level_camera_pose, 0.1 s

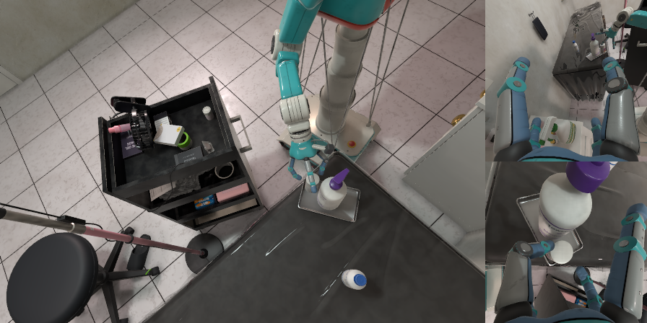R 69 774 273, 17 79 -58, -99 12 -13, 50, tips 0 -32 123, 96 0 109, 0 32 123, -96 0 109. L 634 431 636, -43 41 -80, -90 -30 33, 126, tips 0 73 123, 73 0 123, 0 -73 123, -73 0 123. Camera 1677, -16 91 39, 98 18 0
R517693318517579442401512487050t500500500i500500500m500500500r500500500 L659608409457541420410470533126t500500500i500500500m500500500r500500500

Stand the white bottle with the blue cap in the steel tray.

R514684315518580443402510484050t500501500i500500501r500500501
